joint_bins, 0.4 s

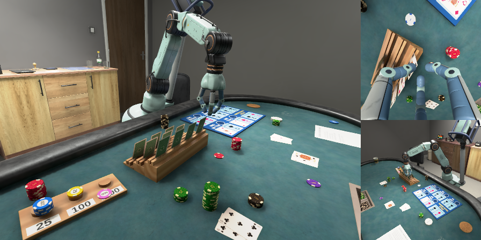R joints 26 13 87 6 71 -28, 446 -203 922, -3 1 -100, 100 1 -3, 23, tips 0 -20 147, 17 9 146, -17 10 146. Torso joints 94. Base. Camera 774 -858 1148, -55 76 -35, 80 60 5

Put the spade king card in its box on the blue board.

139 129 127 133 125 114 43 128 128 128 128 128 128 128 128 128 128 128 128 128
